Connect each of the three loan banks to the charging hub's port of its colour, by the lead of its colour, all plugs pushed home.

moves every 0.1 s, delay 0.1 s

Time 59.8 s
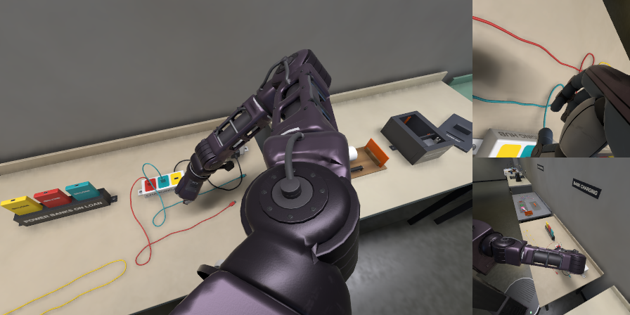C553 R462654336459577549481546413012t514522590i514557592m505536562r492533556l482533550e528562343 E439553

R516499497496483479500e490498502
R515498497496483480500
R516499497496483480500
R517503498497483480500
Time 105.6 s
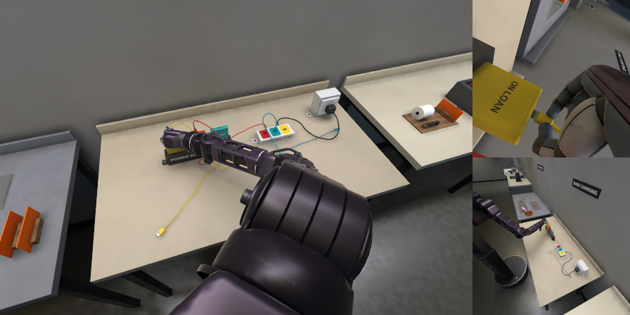C553 R441644384462532587408494462002t516527591i515546593m505538552r491536546l482535543e529608319 E439553

hold
R498508499
hold
hold
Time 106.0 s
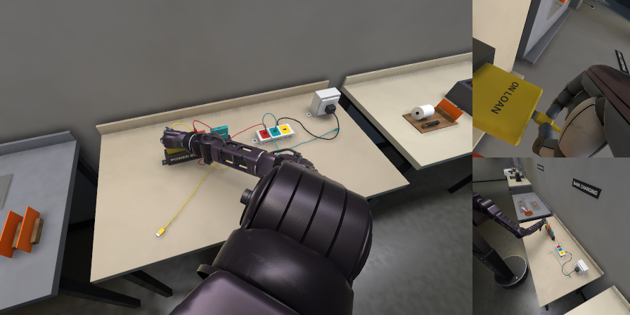C553 R441644384462531587408494462002t516527591i515546593m505538552r491536546l482535543e529609318 E439553

R499508500
hold
hold
hold
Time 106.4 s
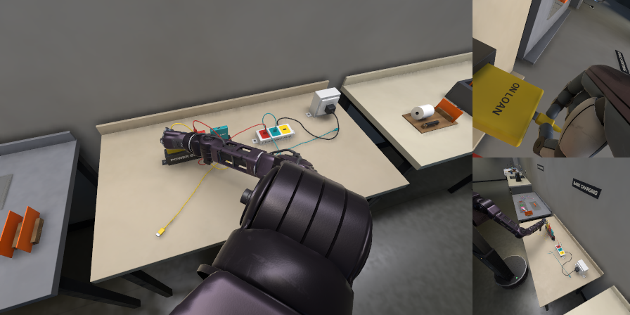C553 R441645384462532587408494462002t515527591i515546593m505538552r491536546l482535543e529609318 E439553

hold
Rt503525482
hold
hold
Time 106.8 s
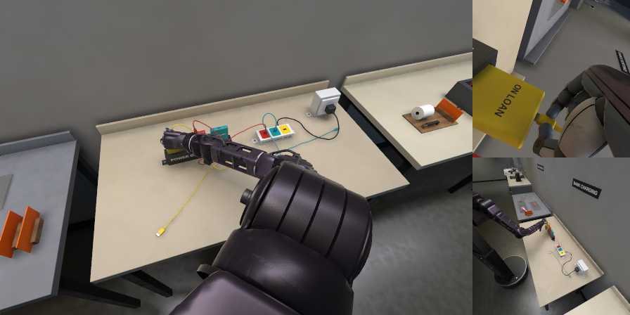C553 R441645384462532587408494462002t515527591i516546592m505538552r491536546l482535543e529609318 E439553

hold
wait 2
R499505500
hold
R499506500
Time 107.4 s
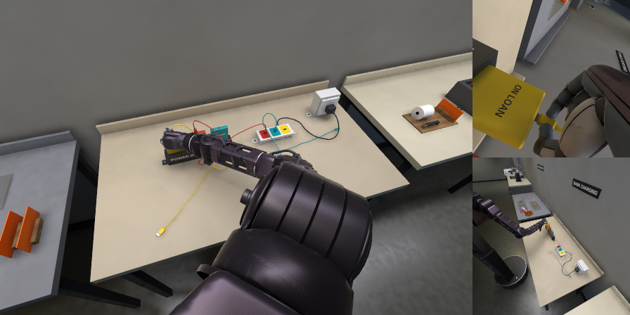C553 R441645384462532587408494462002t515527591i516546592m505538552r491536546l482535543e529609318 E439553

R500507500
R500508501
hold
hold
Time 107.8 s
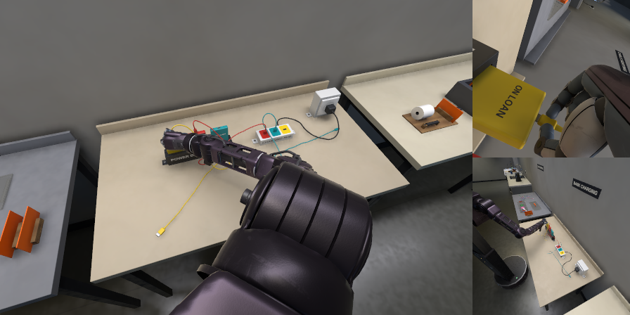C553 R441645384462532587408494462002t514527591i515546592m505538552r491536546l482535543e528609318 E439553

hold
hold
R499507500
hold
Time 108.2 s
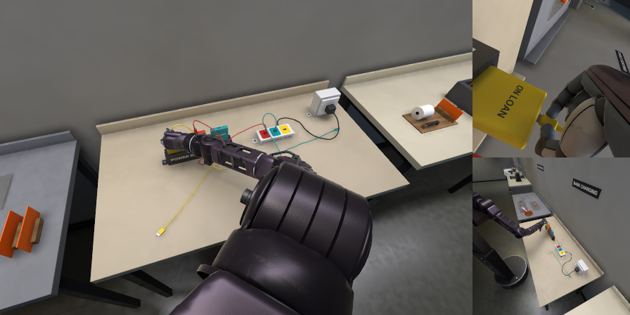C553 R441645384462532587408494462002t514527591i515546592m505538552r491536546l482535543e528609318 E439553

hold
hold
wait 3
R500505501500500499500t503515491i504484489
R499504501t500502499i500498499
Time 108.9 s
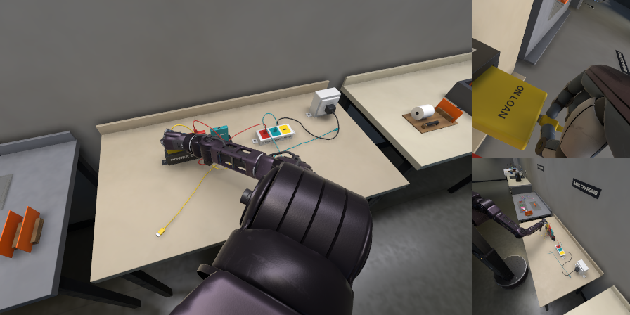C553 R441646384462532587408494462002t513527591i515546592m505538552r491536546l482535543e528609318 E439553

R499502502501500498500t500498500i500502500
R499500503501499497500t500496500i499504500
R498496503501499497500t501493500i499508499m500499502r500500501l500500501
R498493501501499498500t501496500i499507499m500500505r500499503l500499503
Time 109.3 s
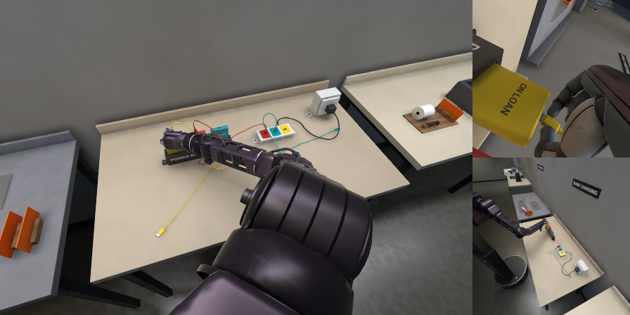C553 R441646385462532587408497461007t513524591i515550593m505538552r491536546l482535543e529608318 E439553

R499490499t501501500i499504499m500500505r500498506l501497504
R500490499501500499500t501504500i500500499m500500505r500499503l500499503
R500492499i500499500m500500505r500498503l501498503
R499495499500500499500r500498503
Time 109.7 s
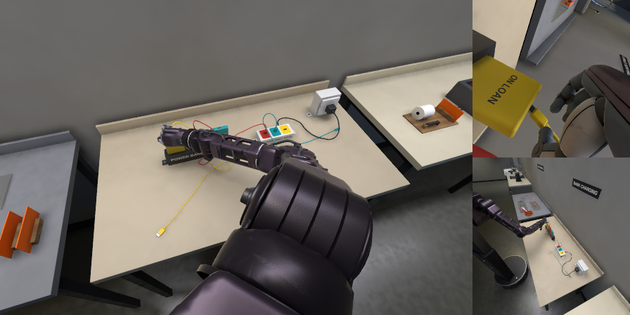C553 R441642385463532587408500461009t514524591i515555591m505537560r491534551l482533547e531604322 E439553

R500497499m500500503l501499502
Rr500500502
hold
Rr500501501l500501501
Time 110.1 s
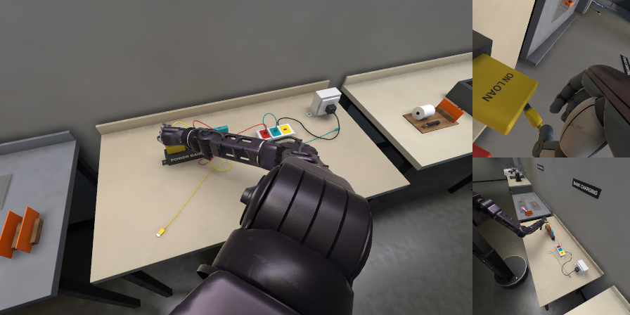C553 R441641385463532587408500461008t514525591i515554592m505537562r492534555l482532549e531603322 E439553

hold
R500500500
R502501500r500500501
R503502500
R503505500
R502506500
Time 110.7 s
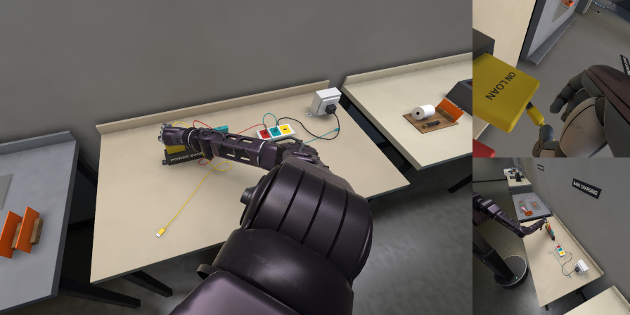C553 R442642385463532587408500461008t514525591i515554592m505537562r492534556l482533550e532603322 E439553

R500507500
R499505499
R499502499
hold
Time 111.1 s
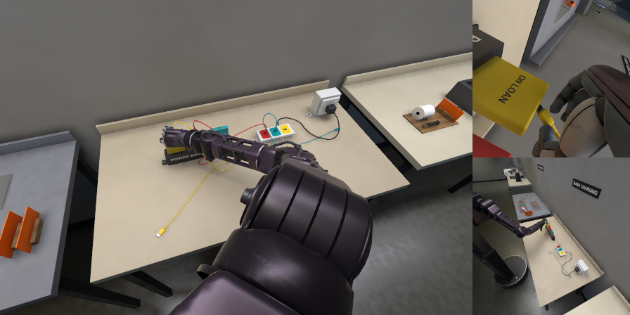C553 R442645385463532587408500461008t514525591i515554592m505537562r492534556l482533550e530606320 E439553

hold
R500499500
R500499501
R500499502
hold
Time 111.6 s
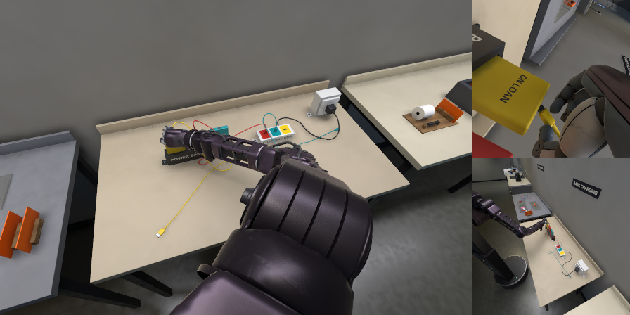C553 R442645386463532587408500461008t514525591i515554592m505537562r492534556l482533550e530605321 E439553

R499499500
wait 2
R500500499
hold
Rt500504500i501495500
hold
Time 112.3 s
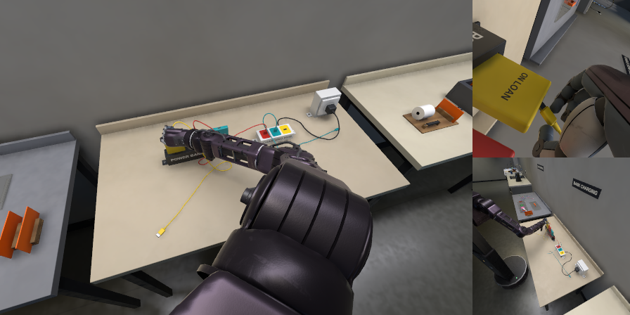C553 R442645386463532587408500461008t514525591i515554592m505537562r492534556l482533550e530605321 E439553

Ri500495500
Rt500498499i500499499
Rt500501498i500497498m500500499r500500499
Rt500503498i501495497m500500497r500500497l500500498
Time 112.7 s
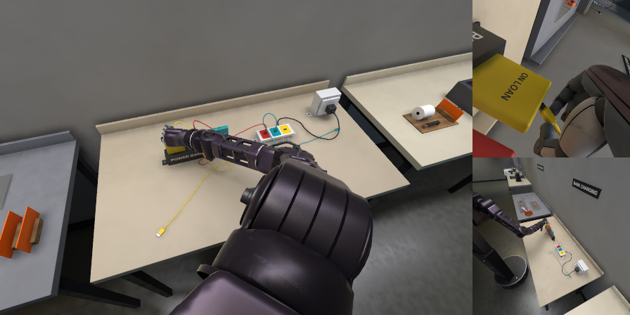C553 R442645386463532587408500461004t514527591i515551592m505537562r492534556l482533550e530605321 E439553

Rl501500498
Rt501504499i501495498m500500497l501500498
Rm500500497r500500498l501500498
Rr500500498
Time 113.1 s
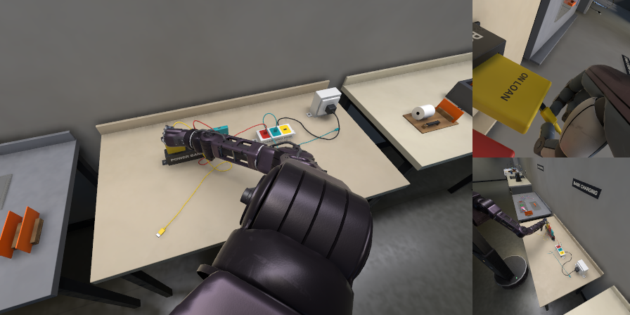C553 R442645386463532587408500461003t515527590i515549591m505537559r492534553l483533548e530605321 E439553

Rt500504498m500500497r500500498l500500498
Rr500500498l500500498
Rm500500498r500500498
R500500498t500504499m500500498r500500498l500501498
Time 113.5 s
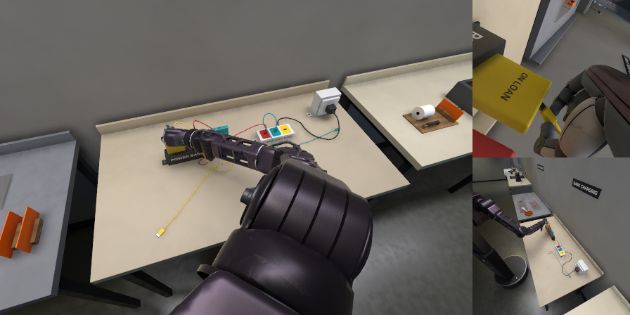C553 R442645386463532587408500461002t515528590i515549591m505537556r492533551l482533545e530605321 E439553

R499500497
R498501497
R498501497i501495498m500501499r500501499l500501499
R498500497
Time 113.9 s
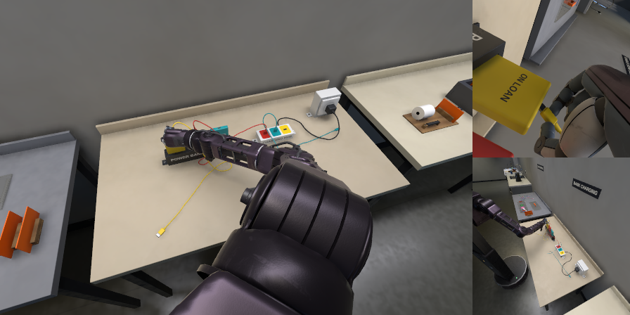C553 R442645386463532587408500461002t514528590i515549591m505537554r492533549l482534544e529606320 E439553

R499500497
hold
Rr500501499
hold
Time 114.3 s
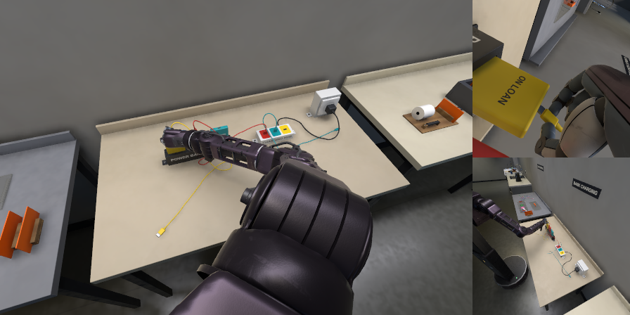C553 R442645385463532587408500461003t514528590i516549591m505538553r492534548l482535543e530606321 E439553

hold
R500502498t502507497i501493497r499501500
Rt502511495i502490495
R501502497i502490494
R501503497t503511495i502489494
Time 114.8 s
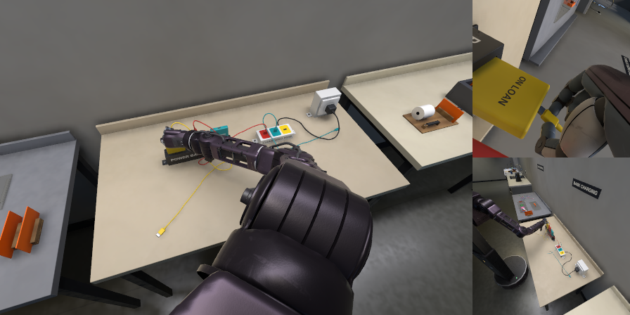C553 R442645385463532587408500461002t514529590i516549592m505538553r491536547l482535543e529606320 E439553

R501504497i501488493
R500504497
R499504497
hold
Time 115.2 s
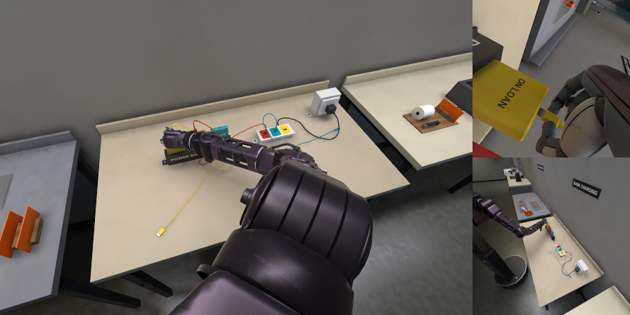C553 R442645385463532587408500461001t514530589i516548591m505538553r491536547l482535543e530606320 E439553

hold
R500504499
hold
hold
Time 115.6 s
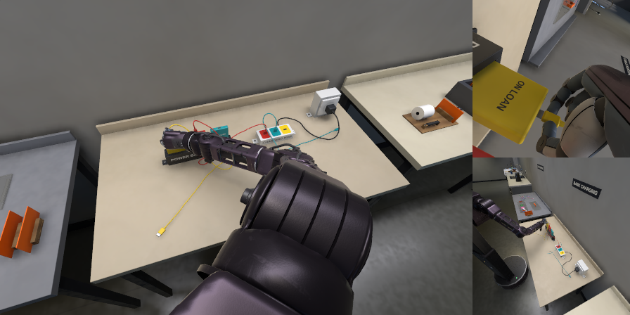C553 R441645385463532587408500461001t513530589i517548591m505538553r491536547l482535543e529606320 E439553

hold
R501504500t505517491i503483488
Rt506524484i504477481
R501505500i505477481
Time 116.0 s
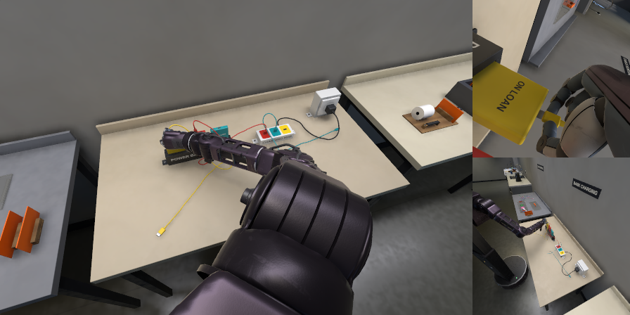C553 R441645385463532587408500461000t514530589i516548591m505538553r491536547l482535543e529606320 E439553

R501506500
hold
R502506500
hold
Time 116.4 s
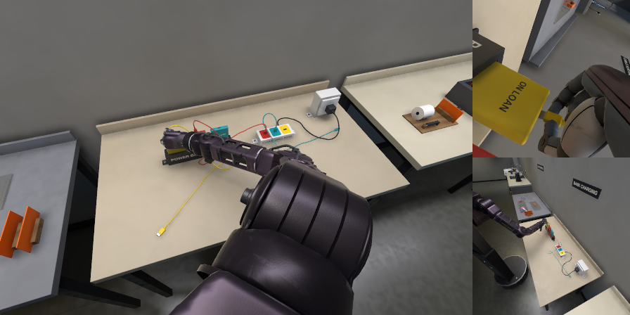C553 R441645385463532587408500461000t513531589i515548591m505538553r491536547l482535543e529607320 E439553

hold
hold
R501505500499500501500
R501505500499500503500
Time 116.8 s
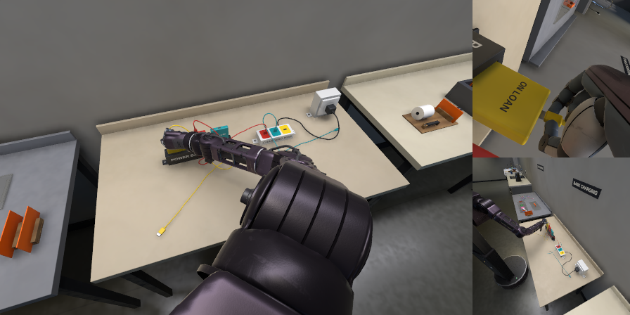C553 R442646385462532587408499461000t512532589i515548591m505538553r491536547l482535543e529607320 E439553

R502506500498500505500
R502506500498500506500
R502507499498500506500
R502507499498500505500
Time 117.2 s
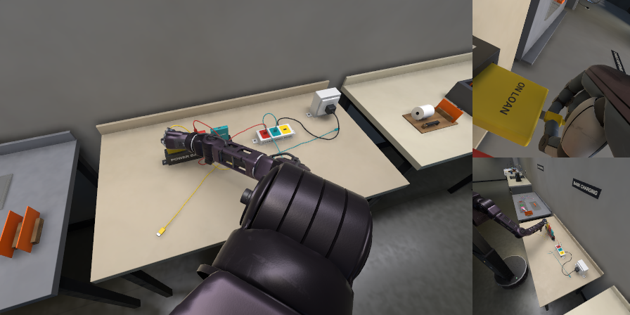C553 R442646385460531586409491460000t512532589i515548591m505538553r491536547l482535543e528610317 E439553

hold
hold
hold
R501506500499500499500
R501507500497500499500
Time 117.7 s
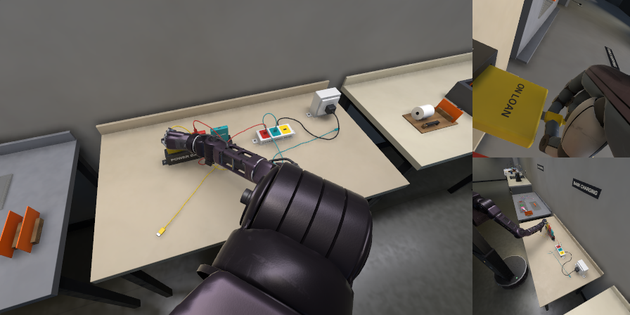C553 R442646385458530586409487460000t512532589i515548591m505538553r491536547l482535543e527612315 E439553

R501508500495500498500t509522485
R501508501495501498500
R501509501495501498500t507523484i506476481
R502509500496500498500
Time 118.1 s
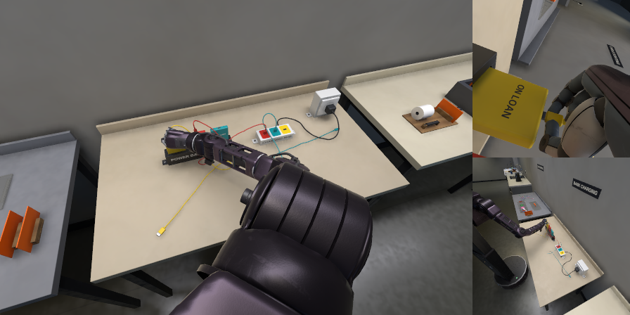C553 R442646385459535584409486461000t512532588i515549591m505538553r491536547l482535543e527610317 E439553

R502509500
hold
Ri506475479
hold
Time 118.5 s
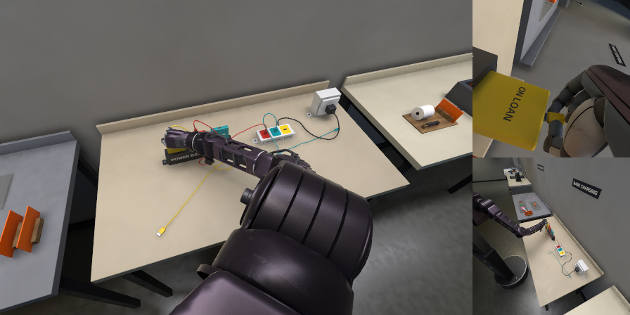C553 R442647385459538583409485461000t509534587i515549592m505538553r491536548l482535543e528609318 E439553

hold
Rt508518489i505477483m500500499
R502506500t508514493i504480487
Rt508512494i504482489
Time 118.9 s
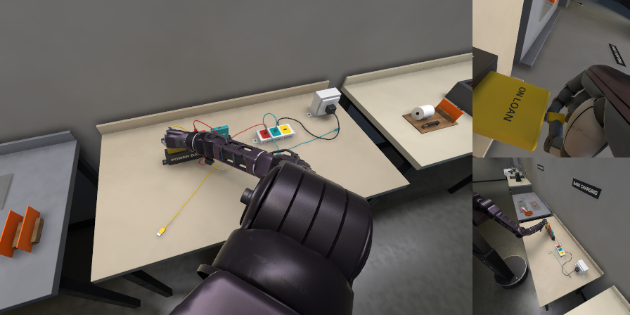C553 R442647385459538583409485461000t509534587i515549592m505538552r491536548l482535543e528609318 E439553

R502505500500500498500t507511495i503483490
R502504500500500497500t507510496i503484491
R502503500501500496500t507509496i503485491
R501503500
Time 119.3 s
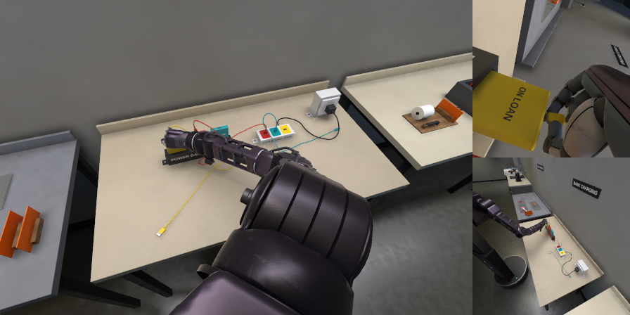C553 R442647385459539583409487461000t509533588i515549593m505538552r491536548l482535543e529608319 E439553

R501503500501501497500t506508497i502486492
hold
R502503500
hold
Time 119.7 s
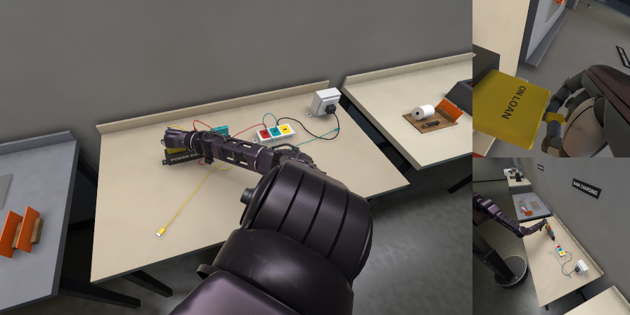C553 R442646385461539584408490462000t510532588i517549593m505538552r491536547l482535543e529606320 E439553

hold
R501503500t505507497i500488492m500500501
R500502499t505502499i500493495m500499504r500500501l500500502
R499501499t504496502i497500498m500499509r500498506l501498506
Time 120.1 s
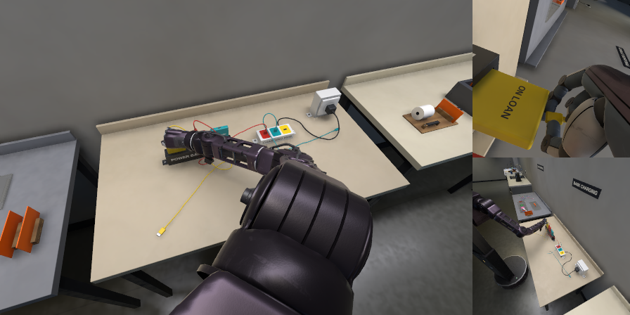C553 R442646385461539584408490462000t511532588i521548593m505538553r491536547l482535543e529606320 E439553

R500501498500499499500t503495502i495504499m500500507r500499504l500499504
R499497499501499499500t503495502i497504499m500500505
R499495499502498499500m500500503r500500502l500500501
R499493500503498499500i499501500
